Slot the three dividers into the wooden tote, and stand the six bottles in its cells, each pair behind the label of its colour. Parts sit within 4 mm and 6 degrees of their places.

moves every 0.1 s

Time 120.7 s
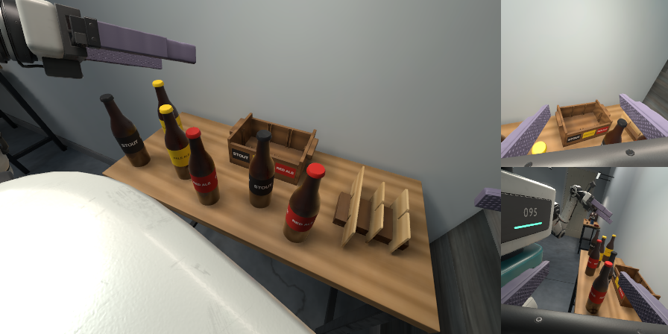C546 R556548267414522546545491589128e591596203 L469532345575535557566468432128e394579296

hold
R497503503500502500500e500502494
R493509507500504500500e499504484
R488517514500508500500e491510481
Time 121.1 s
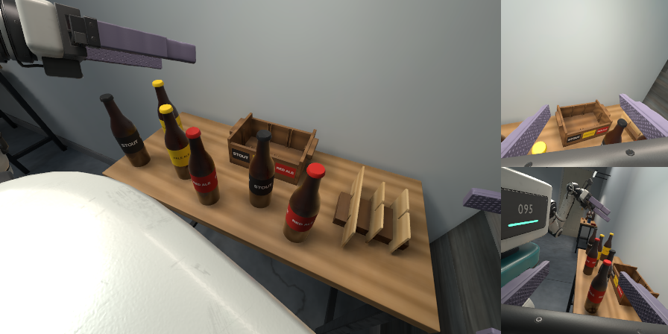C546 R554551270416523550549491587128e591597200 L469532345575535557566468432128e394579296

R483524520500512500500
R478528524500514500500
R477531526500515500500
R478531525500515500500
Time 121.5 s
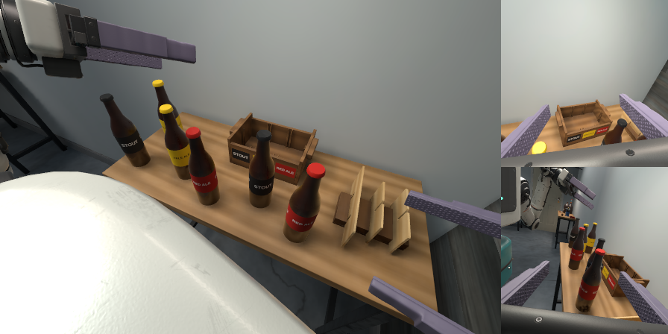C546 R544564280429522567567491574128e579606192 L469532345575535557566468432128e394579297

R478529522500515500500
R482523517500513500500
R488516512500509500500e471508490
R494509507500505500500
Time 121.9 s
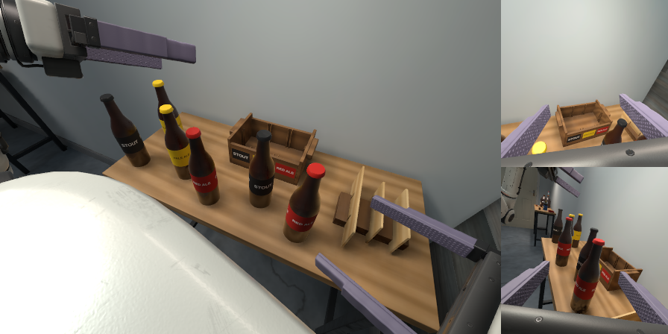C546 R537573287441522578578491562128e563612185 L469532345575535557566468432128e394579297

R498504502
R499501500
hold
hold
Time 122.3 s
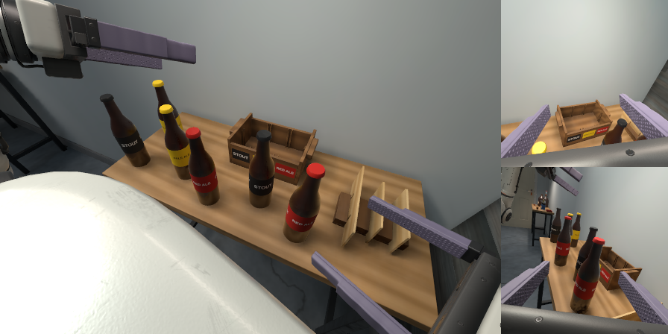C546 R537573288442522578578491561128e561612185 L469532345575535557566468432128e394579296

R500497500 L500498500
R500491500e500491501 L500491500e500491500
R500484500e499482499 L500483500e500483499
R500478499e501478500 L500477500e500478501
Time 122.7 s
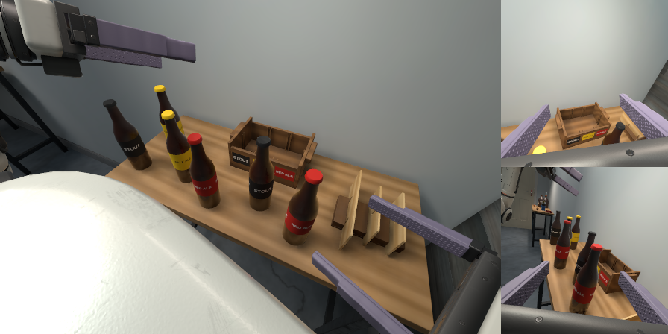C546 R537573288442522578578491561128e562613185 L469532345575535557566468432128e394580297

R500474499e504479505 L500474500e498474504
R500476500e503480504 L500477500e499477503
R500481501e500481500 L500482500e500481499
R500483500e499481499 L500482500e501483498
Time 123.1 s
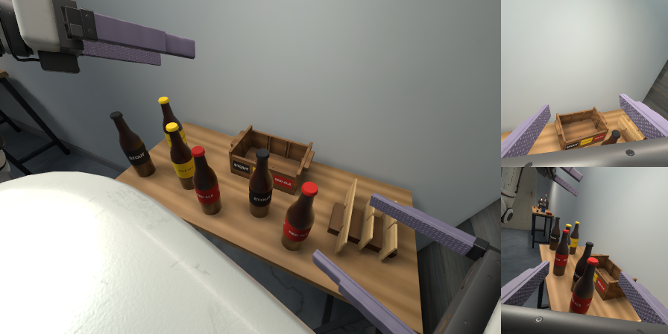C546 R537571287442522578578491561128e563613186 L469531345575535557566468432128e394578298

R500482500e499481499 L500481500e501482499
R500481500e499480499 L500481500e501482499
R500485500e496480496 L500486500e502486496
R500493500e496488495 L500493500e502493495
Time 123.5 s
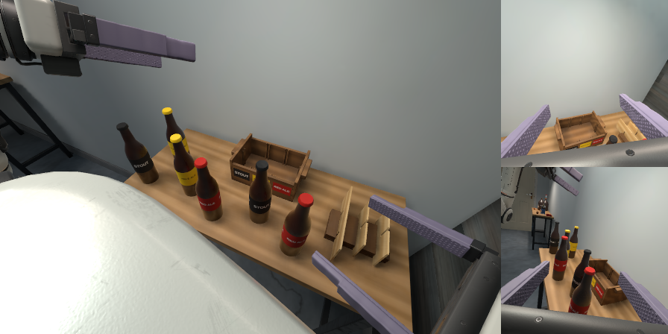C546 R537573287442522578578491561128e562613185 L469532345575535557566468432128e394579297

hold
hold
hold
hold
hold
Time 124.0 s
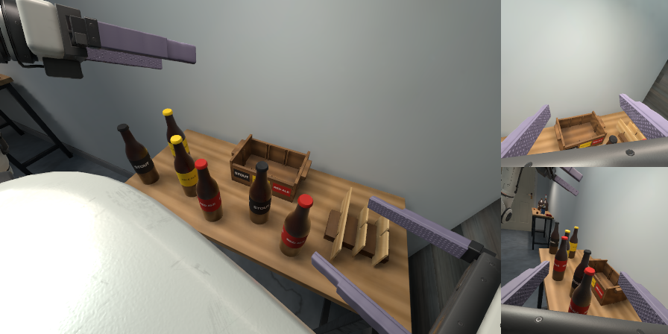C546 R537573287442522578578491561128e561612185 L469532345575535557566468432128e394579296

B503500492
B510500475
L502500501 B517499458
R503501501 B520499450
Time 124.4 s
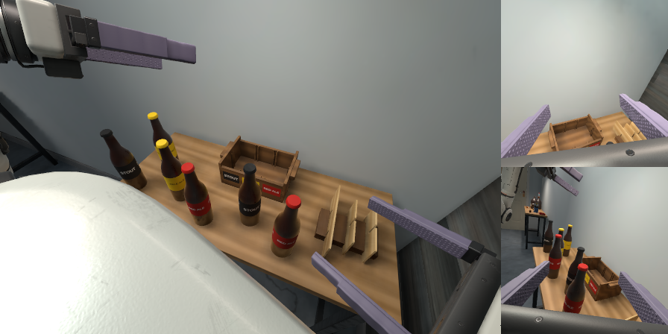C546 R537573287442522578578491561128e562612185 L469532345575535557566468432128e394579297

B519499452
B514500464
B507500482
R498499500 L498500499
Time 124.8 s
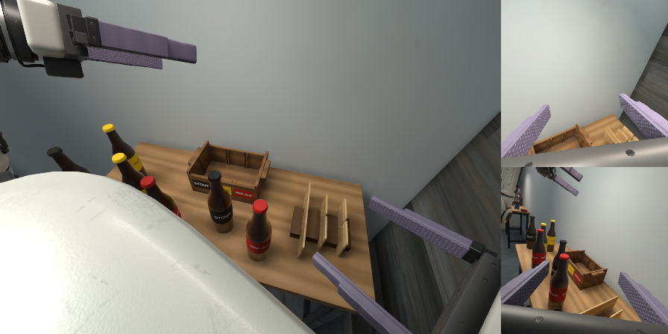C546 R537573287441522578578491561128e561612184 L469532345575535557566468432128e394579296

hold
hold
hold
hold
hold
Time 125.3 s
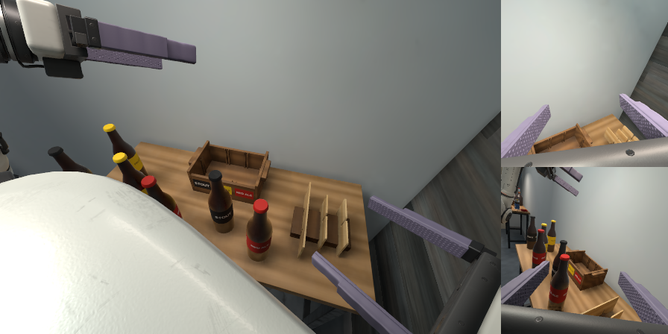C546 R537573287442522578578491561128e561612185 L469532345575535557566468432128e394579296

R496491503500497500500 L500500500500500500460
R491481507500494500500 L500500500500500500460
R485469512500491500500 L500500501500500500460
R481460514501488501500 L500500500
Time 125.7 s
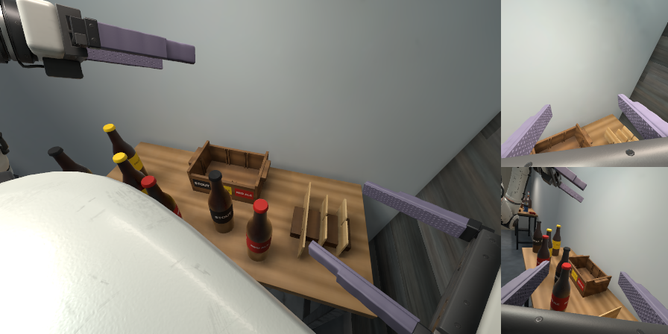C546 R533565291435522573573491568128e568610197 L469532345575535557566468432111e394579296

R479455515501488501500e520478562 L500500500500500500460
R478453514500488501500e515472562 L500500500500500500460
R477452513500489500500e513467559 L500500500500500500460
R478452512500489500500e510463554 L500500500500500500475
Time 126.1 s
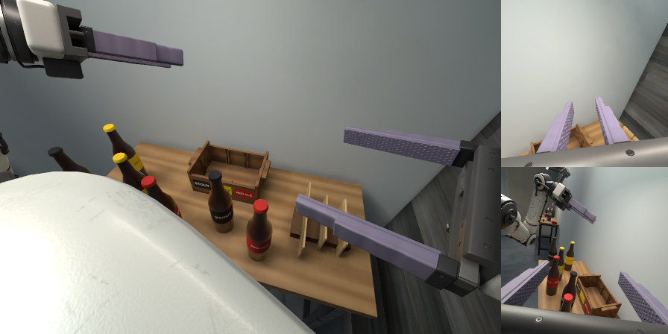C546 R523544297423522560559491580128e576598224 L469532345574535557566469432032e394579296

R479453512500489500500e506461549
R480456511501491499500e502460542
R484466508501493499500
R488476505500495500500
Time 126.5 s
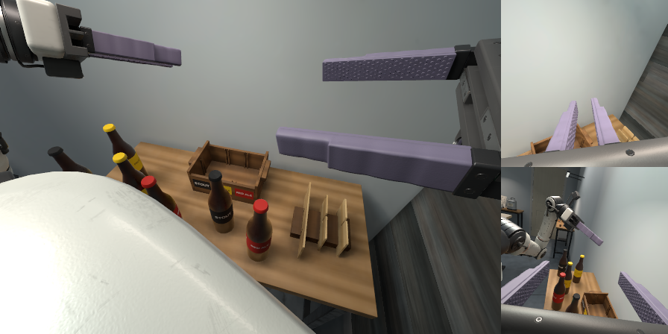C546 R515526301415523547546491588128e578581242 L469532345574535557567469432026e394579296

R495488503
R499496501
hold
hold
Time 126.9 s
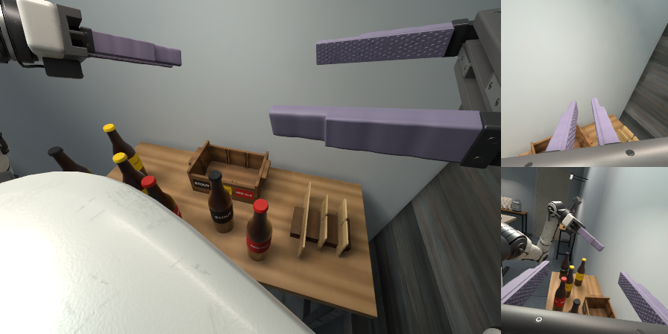C546 R513523302414523546545491589128e578577245 L469532345574535557566469432026e394579296

L503506507499500498500
L507513515498499495500
L509521525497496493500
L510528532496493493500
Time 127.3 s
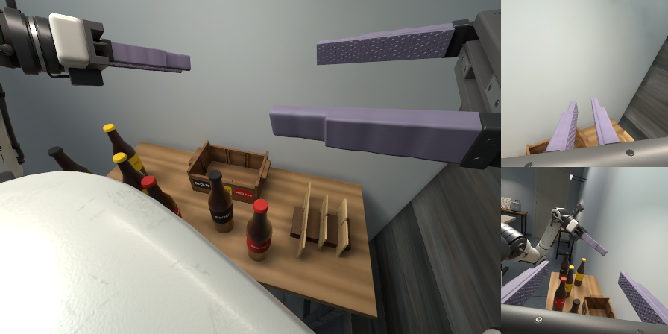C546 R513523302414523546545491589128e578578245 L471538352575532558566462435026e396584292

L508534537496490495500
L504537538496487498500
L501537536496484502500
L499535533497483506500
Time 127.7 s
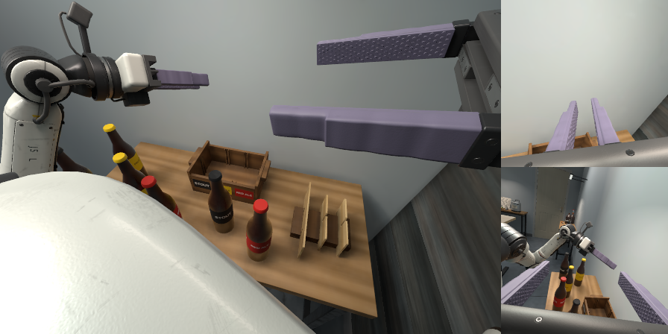C546 R513523302414523546545491589128e578578245 L474553368565534568575456451026e399589287

L499530527498484508500
L500524522499486508500
L502518517500488508500
L504515513501489509500
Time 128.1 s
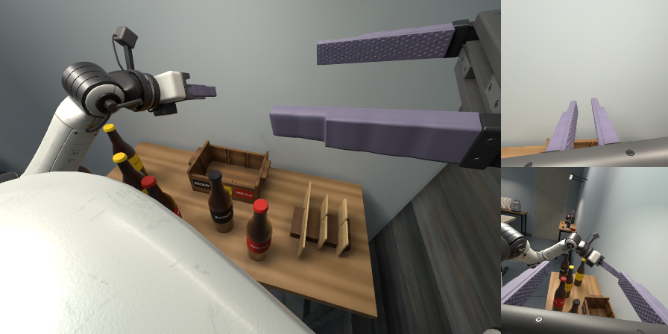C546 R513523302414523546545491589128e578578245 L474565378544542579588466469026e398586292

L507512509501490509500
L510510506501492509500
L514508503502493508500e502475532
L517507501502494508500e506473535
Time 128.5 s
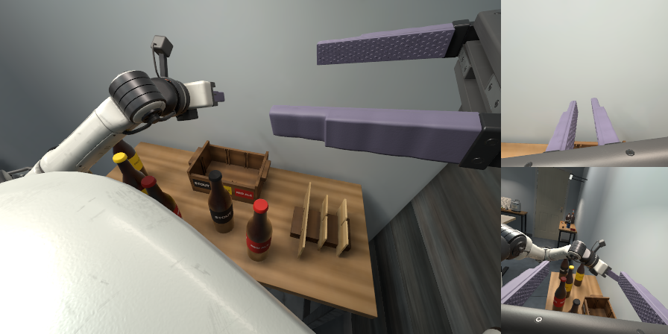C546 R513523302414523546545491589128e578578245 L479569381527544585596478480026e398577305

L518506498501495507500
L519506496501497505500e515483528
L520506494500499504500e511474527
L518506493500499504500e509466527
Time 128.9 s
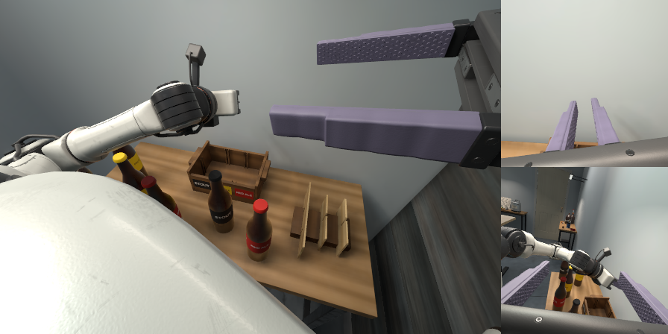C546 R513523302414523546545491589128e578578245 L487572380518545588598487486026e404567318

L516506494500499503500e510468524
L516507493499500503500e514474521
L518508491e519480519
L521507489499501503500e523483520
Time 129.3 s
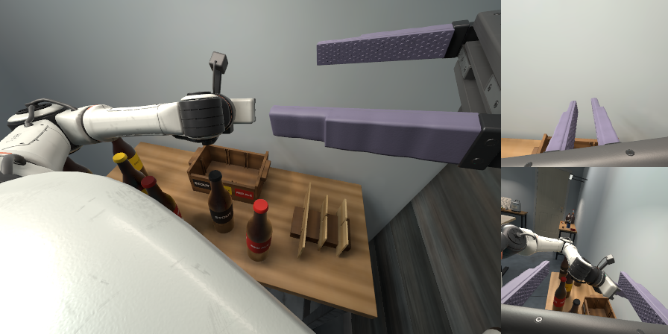C546 R513523302414523546545491589128e578578245 L494574377515545588599491488026e411556328

L524509486499501503500e530488520
L531513480498501503500e541497520
L538516474497502504500e552504519
L540519470496502504500e554503517
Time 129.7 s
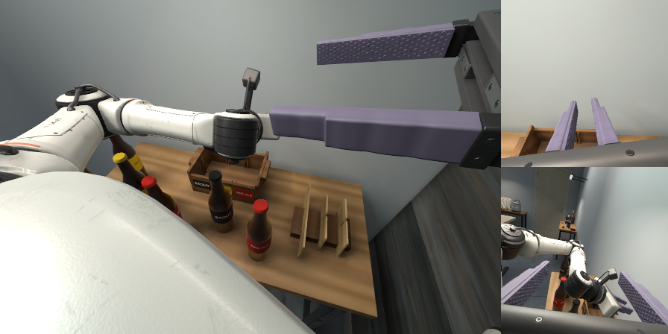C546 R513523302414523546545491589128e578578245 L507579368514548587599496486026e429554337

L539521468495502503500e554498513
L537521466495503502500e551493509
L534522464494503502500e550490505
L532523463493503502500e549489501
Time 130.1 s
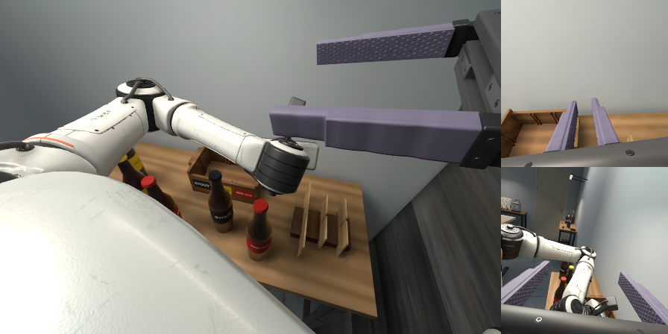C546 R513523302414523546545491589128e578578245 L524589353515554583599499483026e452552341

L532524462493504502500e548487498
L530524461493504502500e547485495
L528524460492503502500e545486492
L526525459491503502500e543488488
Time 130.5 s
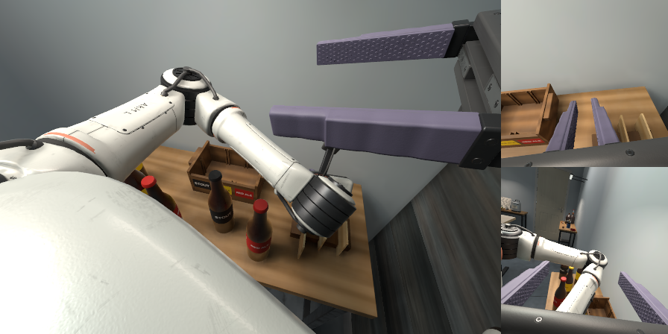C546 R513523302414523546545491589128e578578245 L537599336517563576598500478026e474546339

L525525459491503502500e542486485
L523524459491503502500e540483483
L520523461491503502500e535485482
L514519470493502501500e525487486
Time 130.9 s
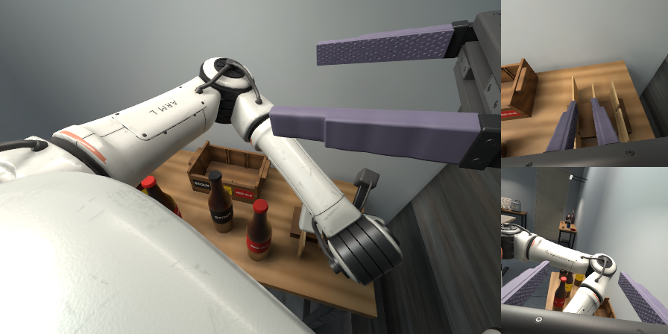C546 R513523302414523546545491589128e578578245 L547610318517572567597501474026e492540331

L509514480495502501500e516490490
L504507491
L501502497
hold
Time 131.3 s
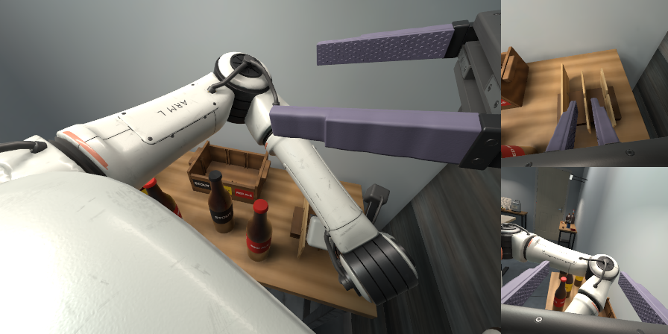C546 R513523302414523546545491589128e578578245 L549614313518575563596501473026e497537328

hold
L502507507
L505516514
L506523520
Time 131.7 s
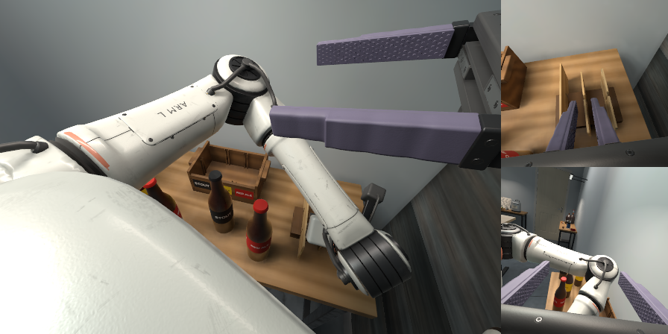C546 R513523302414523546545491589128e578578245 L550618316518575563596501473026e496539329

L507526522
L505523519
L504516514
L502508507
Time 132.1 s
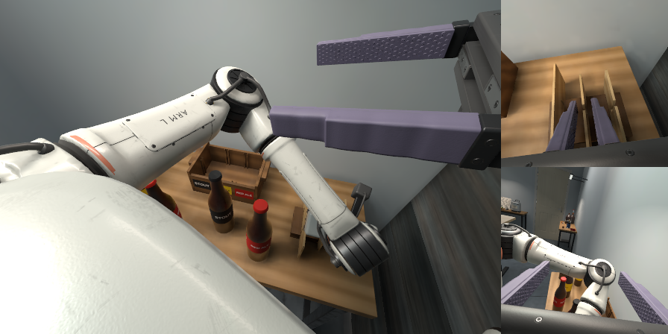C546 R513523302414523546545491589128e578578245 L553627324518575563596501473026e494544330

hold
L500500500
L500500500500500500474
hold
hold
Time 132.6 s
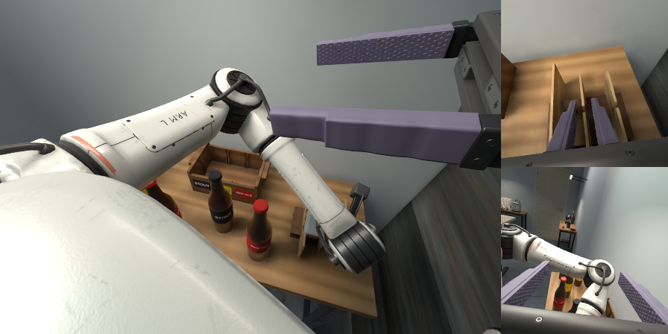C546 R513523302414523546545491589128e578578245 L553628325518575563596501472026e493544330

hold
hold
hold
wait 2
L501490500
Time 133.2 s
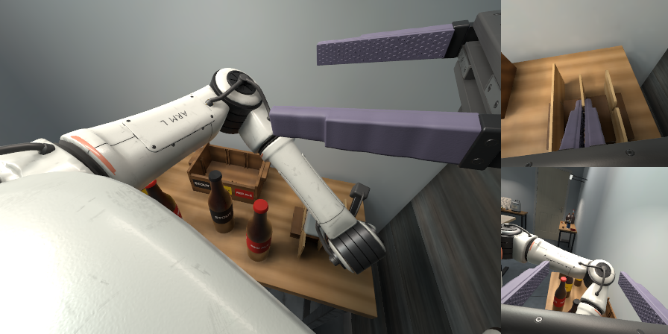C546 R513523302414523546545491589128e578578245 L553628325518575563596501472003e493544330

L500479500
L497468503e492476507
L493460509
L487458516499501500500
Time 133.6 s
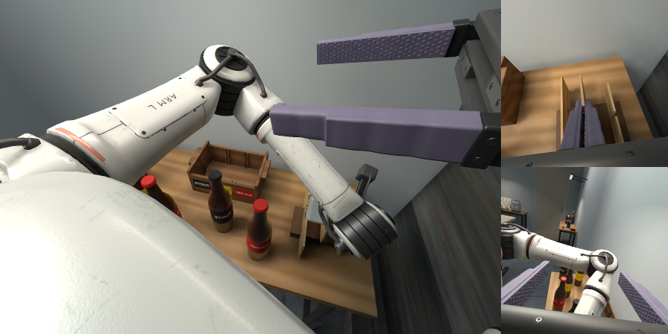C546 R513523302414523546545491589128e578578245 L551614326518575563596500472003e490535332

L480462523
L473469528500501500500
L468476530500501501500e451481514
L464483530500501501500e447484511
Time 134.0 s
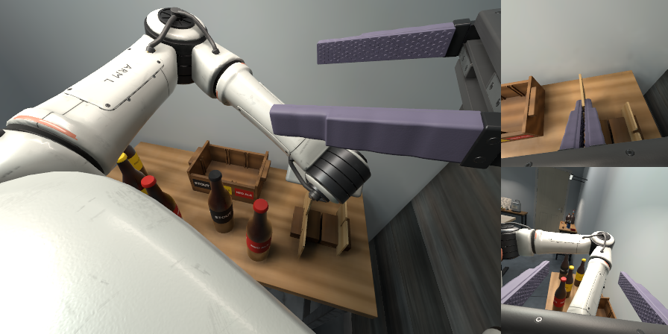C546 R513523302414522546545491589128e578578245 L540600338519576562595500470003e470525339

L460490530500501500500e444492507
L458496529e441499504
L457500527e440503500
L456503526e441506495
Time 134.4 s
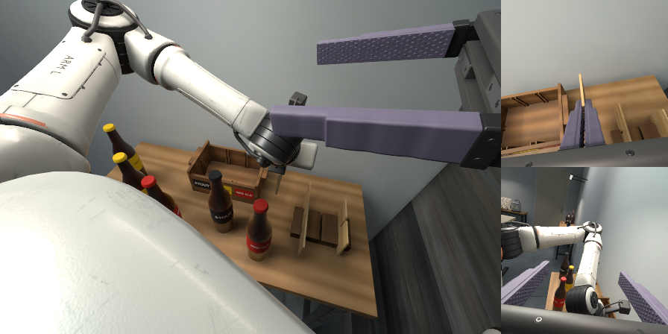C546 R513523302414523546545491589128e578578245 L522598351521576561595499469003e444524341

L455505525e441509490
L455507524500499500500e442511485
L455507524500498500500
L455507524501498501500
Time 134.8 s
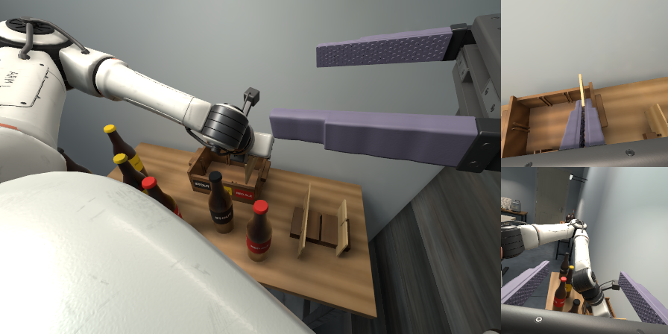C546 R513524302414523546545491589128e578578244 L502601361520576561595499470003e418529335

L454507523501498501500
L456507522501498500500
L459507521
L468507517501498500500
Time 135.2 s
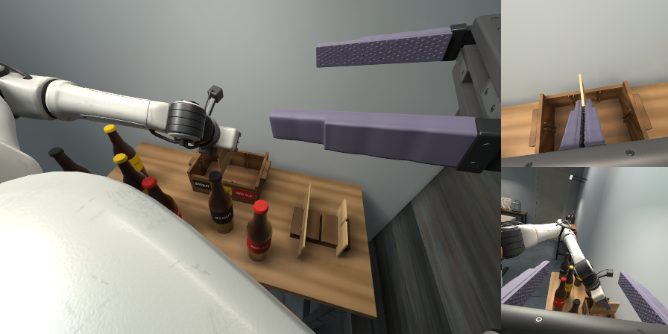C546 R513524302414523546545491589128e578578244 L483604371518576563596500472003e398537321

L479506511
L490504506
L497501502
hold
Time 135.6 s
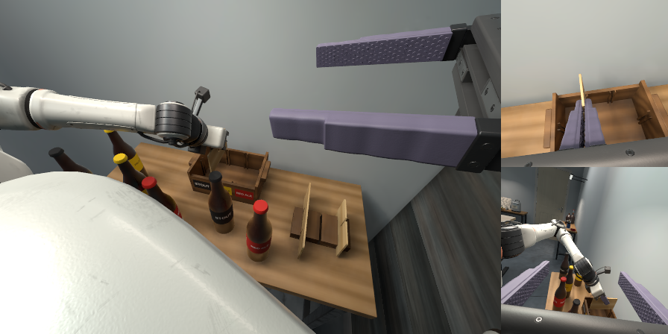C546 R513524302414523546545491589128e578578244 L477606375517575563596500473003e394538317

hold
L500505499
L500509499
L500511499
